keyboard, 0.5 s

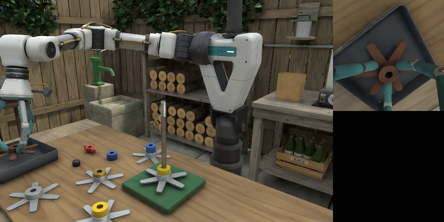R -445 319 669, -5 96 -26, -17 -27 -95, 32, tips 0 -27 199, 19 9 198, -18 9 198. Base. Camera 376, 0 29 96, 100 1 0

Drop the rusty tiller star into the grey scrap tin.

> f21 w1 x15
